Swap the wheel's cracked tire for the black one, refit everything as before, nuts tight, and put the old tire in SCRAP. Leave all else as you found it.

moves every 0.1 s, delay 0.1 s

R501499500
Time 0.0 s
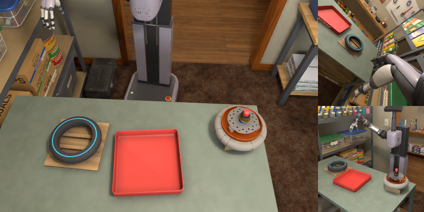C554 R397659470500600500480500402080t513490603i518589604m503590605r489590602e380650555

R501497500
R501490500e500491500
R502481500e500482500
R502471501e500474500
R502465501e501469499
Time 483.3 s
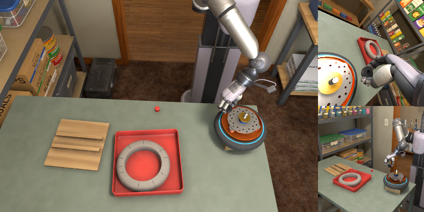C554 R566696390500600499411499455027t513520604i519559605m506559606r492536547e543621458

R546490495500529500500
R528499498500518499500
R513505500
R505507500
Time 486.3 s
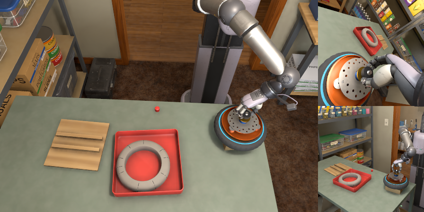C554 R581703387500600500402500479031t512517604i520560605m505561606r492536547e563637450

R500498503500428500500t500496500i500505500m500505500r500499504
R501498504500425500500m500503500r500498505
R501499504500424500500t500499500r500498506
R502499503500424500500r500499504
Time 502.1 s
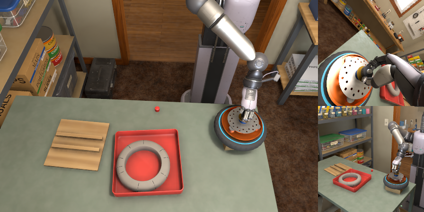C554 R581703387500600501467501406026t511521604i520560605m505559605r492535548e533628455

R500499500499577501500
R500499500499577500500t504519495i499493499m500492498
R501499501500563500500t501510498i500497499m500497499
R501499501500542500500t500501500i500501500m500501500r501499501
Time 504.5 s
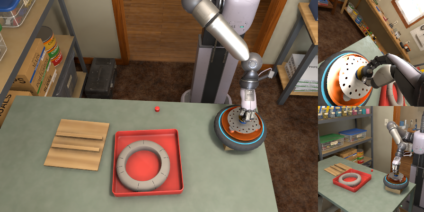C554 R581704388500600502486502401027t512521604i520561605m505560605r492534552e529628456

R501498500498578501500t503516496i498492499m500492498r500500498
R501499500499577501500t503518495r500500498
R501499500499577501500t503517496i499494499
R501499501500562501500t501508498i500498499m500497499
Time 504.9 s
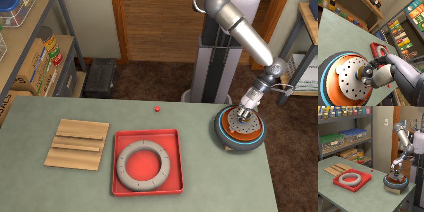C554 R581703387501600500417501444027t512520604i520560605m505558605r492534549e548630452

R500499501500540501500t501500500i500501500m500501500r500500501
R500499501500504501500t501498500i500502500m500502500
R499499501500469501500t501497500i500503500m500503500
R500499501500444500500t501497500i500504500m500504500
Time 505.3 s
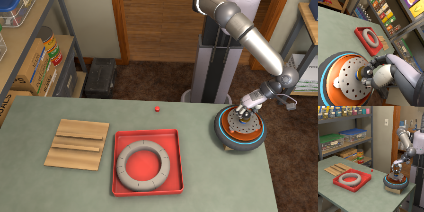C554 R581704387500600500402500478031t511517604i520561605m505560605r492534550e559638449

R500499502500431500500i500502500
R500499503500426500500t500499500
R500498503500424500500
R501499503500423500500
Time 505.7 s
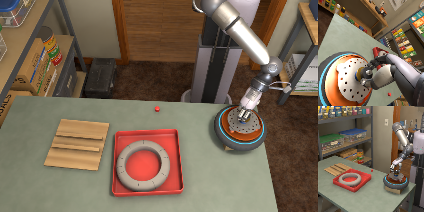C554 R580704387500600500441500419037t512514604i520564605m505564605r492534550e545629453

R501499503500423500500t501502500i500499500m500498500r500500505
R501499502500427500500t501505500i500496500m500495500
R501499501499433500500
R500498500499444499500t500504500i500501500m500498500e458536500
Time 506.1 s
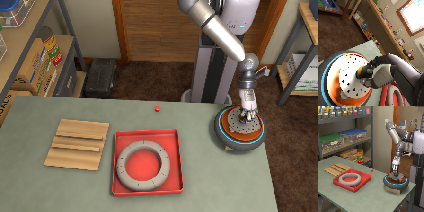C554 R580704388499600501519501402032t513517604i520563605m505562605r492534554e526630457

R501498500499461499500t500501500i500499500
R501498501499484499500t500506499i500497500m500497499
R502499501499512500500t501513497i499493499m500493498r500500497
R502499502500535501500t501518495i499490498m500490497
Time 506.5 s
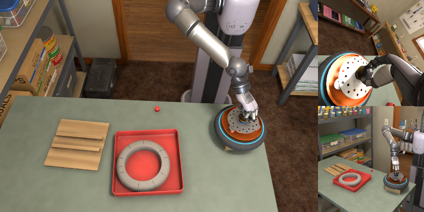C554 R580703387500600500555500416029t513520604i520563605m505561605r492534555e515639456

R502499502500554501500
R502499501499566500500m500490497r500500498
R501499500498573500500t504517495i499490498m500489496r500500498
R501499500498576501500r500500498
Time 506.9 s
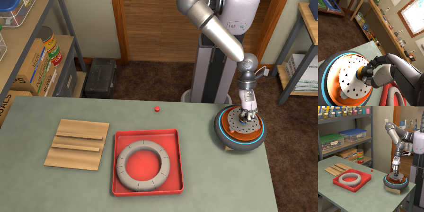C554 R581704388500600502503502400027t511521604i520561605m505560605r492534551e525630456

R501498500498577501500t504518495r500500498
R501499500499578501500m500490497r500500498
R501499500499578501500
R501499500500575501500t503516496i499494499m500493498
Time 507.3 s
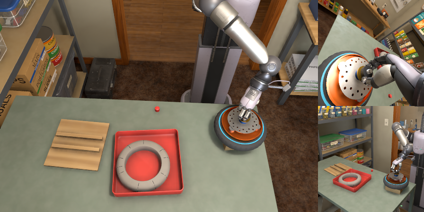C554 R581704387501600500428501430026t512520604i520560605m505558605r492534549e544629453

R501499500500558501500t502507499i500498500m500498499
R501499501500534501500t501500500i500501500m500501500r500500501
R500499501500497501500t501498500i500503500m500502500
R499499501500464501500t501497500i500504500m500503500
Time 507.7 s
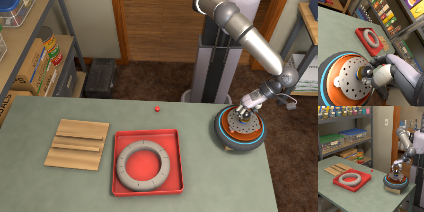C554 R581704387500600500402500481029t511519604i521561605m505560605r492534549e558638449

R499498501500441500500t501496500i500505500m500504500
R500499503500429500500t501496500i500502500m500504500r500500502
R500499503500425500500t501497500i499501500r500500504
R501499503500424500500r500500505
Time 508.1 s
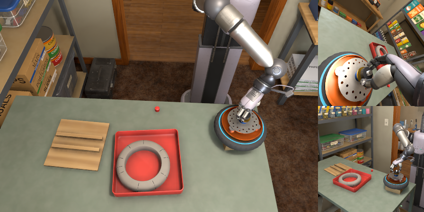C554 R580704387500600500429500429038t512514604i521565605m505565605r492534551e548631451

R501499503500424500500t501500500
R502499503500424500500t500504500i500497500m500497500r500500502
R501498502500429500500t500506500i500496500m500495500
R500499501499435499500i500496500m500495500
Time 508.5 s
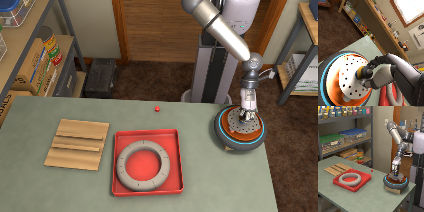C554 R581704388499600501505501400036t513515605i520563605m505564605r492534555e529629456

R500498499499448499500t500505500i500500501m500498500
R500499500498465499500t500500499i500499500
R501498501499480500500t500504499i500497499m500497499
Rt501510498i499494499m500494498r500500498
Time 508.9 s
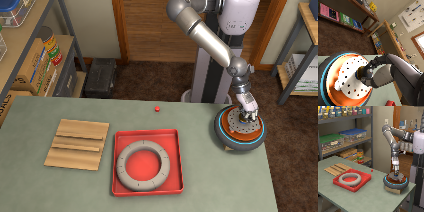C554 R580704387500600500555500417031t513519604i520563606m505561605r492534555e516637457

R501499501t500507499i500496499m500496499
Rt500508498i500495499m500495498r500500497
Rt500510498i500494499
Rt500511497i499494499m500494498r500500498
Rt501512497i499492498m500493498r500500498
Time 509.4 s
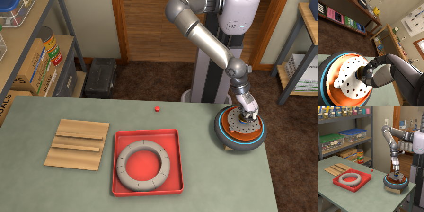C554 R580704387500600500559500419027t513521604i520562605m505560605r492534552e515639456

Rt501513497i499492499r500500498
Rm500492498r500500498
R502498502t501514497r500500498
Ri499492498
Rt501514496i499491498r499501498
Rt501516496m500492498
Rt501518495i499490498m500491497
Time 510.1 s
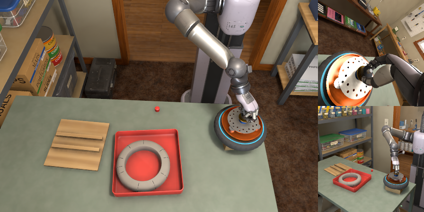C554 R580704387500600500559500419026t513521604i520561605m505560605r491535547e515639456

Rr500501499
hold
R502499502500501500500
R502499502500515500500
R502499502500532500500
R502499502500549500500e534467501
R502499502499562501500
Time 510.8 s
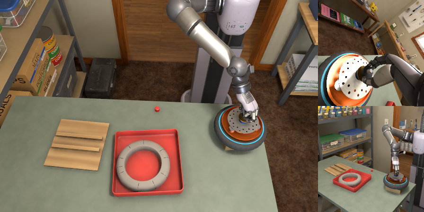C554 R580704387500600501549501413026t511521604i520561605m505560605r491536547e518636457

R502499501499571501500
R501499500498575501500t505517495m500489497
R501499500498577501500
R501499500498577501500
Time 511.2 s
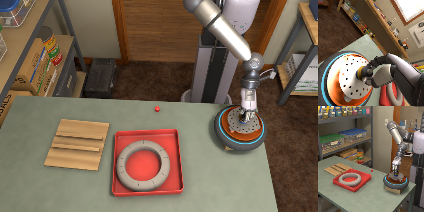C554 R581704388500600502481502402026t511522604i520561605m505560605r491536547e533627455

R501499500499578501500
R501499500499578501500t504519494m499492497
R501499501499566501500t502510498i499496499m500496499
R501499501499545501500t500501500i500501500m500501500
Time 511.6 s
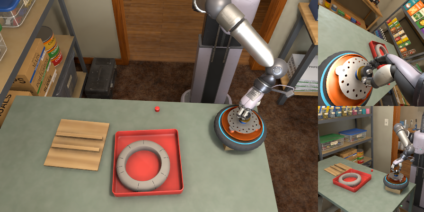C554 R581704387501600501415501448026t512520604i520559605m505558605r491536547e552632451

R501499501500512501500t500499500i500502500m501502500
R500499501500476500500t501498500i500503500m500502500
R499499501500449500500t501497500i500504500m500503500
R499499501500433500500t501495500i500504500m500505500r500499502
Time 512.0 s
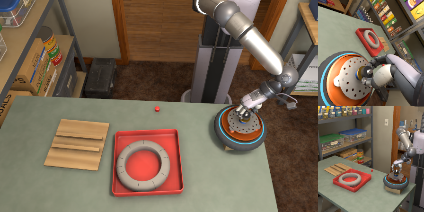C554 R581704387500600500404500473031t511518604i520562605m506561605r491536547e557637449

R500499502500426500500t501495500i500502500m500504500r500499504
R501499503500424500500t501496500r500500505
R501498503500424500500t500499500r500499505
R501499503500424500500r500499504
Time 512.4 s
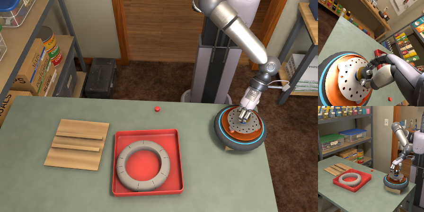C554 R580704387500600500448500415040t513513604i520565605m506566605r491535550e541628453

R501498502500427500500t500506500i500495500m500495500r500499504
R501499501499432499500
R500498500499441499500t500505500i500495500m500495500
R500499500498458499500t500504500i500501500m500500499e469532500
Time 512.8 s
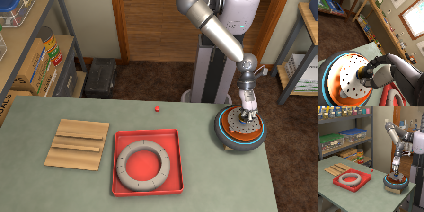C554 R581704388499600501525502403034t513516604i520563605m506563606r491534555e523631457

R500499501498478500500t500501500i500499500m500499500
R501499501499506500500t500504499i500497499m500496499r500500499
R501499501500530500500t501511497i499492498m500492498r500500497
R502499501500550500500t501518495i499489498m499489497
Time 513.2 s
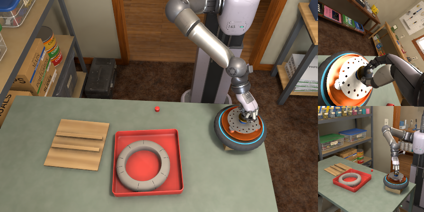C554 R580704387500600500555500416030t513519604i520562605m506562605r491534555e516638457

R501499501500562500500t502517495
R501498501499570501500t503518495i499490498m500489497r500500498
R501498500499574501500r500500498
R501498500498576501500m500490497r500500498
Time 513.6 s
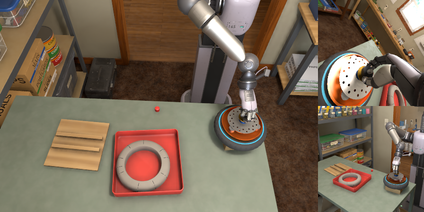C554 R581704388500600502499502400026t512521604i521560605m505560605r491534552e528629456

R501499500498577501500r500500498
R501499501499577501500
R500499501499576501500t503518495i498492498m500492497r500501498
R501499501500563501500t501509498i499496499m500496499r500500499
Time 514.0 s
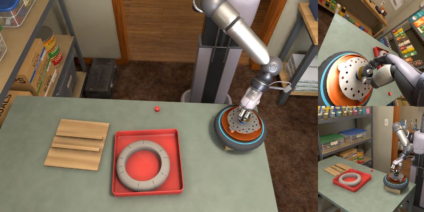C554 R581704387500600500426500433026t512520604i521559605m505559605r491534550e547631452

R501499501500542500500t501500500i500501500m500501500r500500501
R500499501500508500500t500499500i500502500m500502500
R500499502500472500500t501498500i500503500m500503500
R499498502500446500500t501497500i500504500m500503500
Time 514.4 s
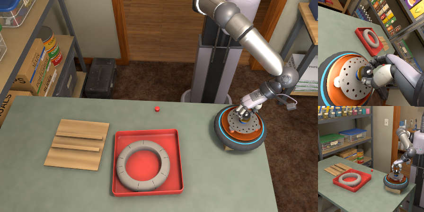C554 R581704387500600500402500480030t511518604i521561605m505561605r491534550e558639449

R499499502500431500500t501495500m500504500r500500502
R500499503500426500500r500499503
R501499503500424500500i500501500r500500504
R502499503500423500500t500499500r500500503
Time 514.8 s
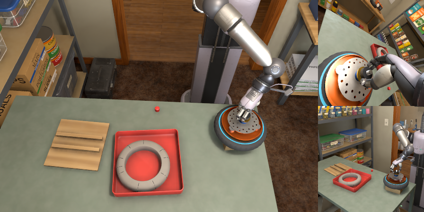C554 R580704387500600500433500426038t512514604i521564605m505565605r491534552e545630452

R502499503500423500500t500502500i499500500m500499500r500500502
R501498502500427500500t500505500i499495500m500495500
R500498501499433499500t500505500
R500498499499443499500t500505500i500501500m500495500e458536501
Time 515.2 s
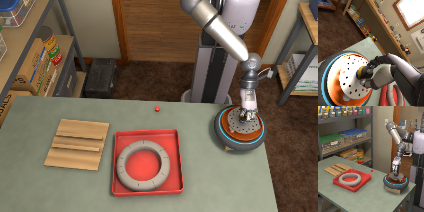C554 R581704388499600501510501401036t513515604i520564605m505564605r491534555e526630456

R500499500498460499500t500504500i500501500m500500499
R500499500499482500500t500504500m500501500
R501499501499509500500i500496500m500497499
R502499501500532500500t500507498i500494499m500494499r500500498
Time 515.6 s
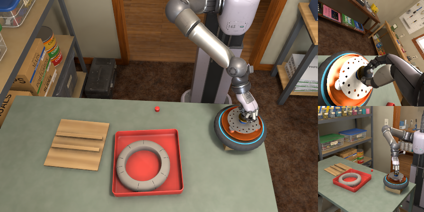C554 R580704387500600500556500417031t513520604i520564605m505562605r491534555e515639456

R502499501500551500500t501507498
R502499501500563500500t502509497i499495499m500494498r500500497
R501499501499570501500t503512497i499495499m500493498
R501499500498574501500t503514497i499493499m500492498r500500498
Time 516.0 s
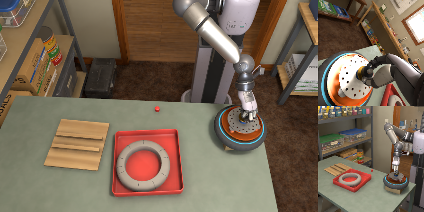C554 R581704388500600502517502401028t512521604i520561605m505561605r491534553e524631456

R501498500498576501500t503516496i499492499m500492498r500500498
R501498500498577501500t503517495m500492497r500500498
R501499500499577501500t503518495r500500498
R501499500500577501500t503516496i499494499m499494498r500500498
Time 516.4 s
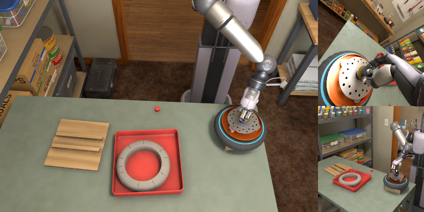C554 R581704387501600500441501420027t512520604i520560605m506559605r491534550e542629453

R501499501500562501500t501508498i500498499m500497499r500500499
R501499501500540501500t501500500i500501500m500501500r500500501
R500499501500504501500t501499500i500502500m501502500
R499499501500470500500t501497500i500503500m500503500
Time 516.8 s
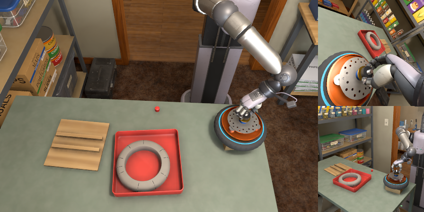C554 R581704387500600500403500477028t511519604i520560605m505560605r491534549e557638449

R499499502500444500500t501497500i500504500m500504500
R500499502500431500500t501497500
R500499503500425500500
R501499503500424500500
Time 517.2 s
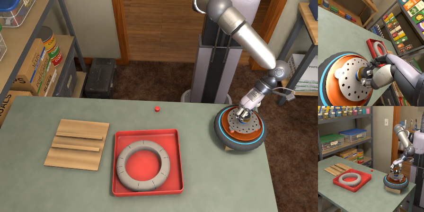C554 R581704387500600500421500438036t512515604i520564605m505564605r491534550e548632451

R501499503500424500500t500499500r500500501
R502499503500424500500t500502500i500499500m500499500r500500505
R501498502500428500500t500505500i500495500m500496500r500500505
R500498501499433500500
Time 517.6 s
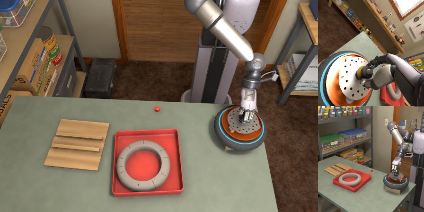C554 R581704387500600501492501400037t512514604i520565605m505565605r491534552e529629455

R500498500499444499500t500504500i500498500m500496500
R500499500498461499500t500499500i500499500m499500500
R500499501499478500500t501505499i500497499m500498499
R501499501499490500500t501512497i499493499m500495498r500500498
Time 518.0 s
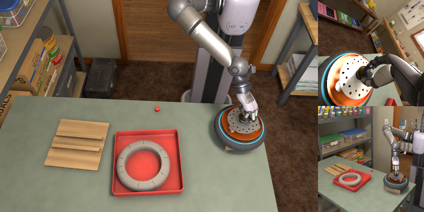C554 R580704387500600501553501415031t512519604i520563605m505562605r491534555e516638456

Rt502516496i499491498m500492498
Rt501511498i499493499m500494499r500500497
Rt500511498i499493499m500494499
Rr500500498
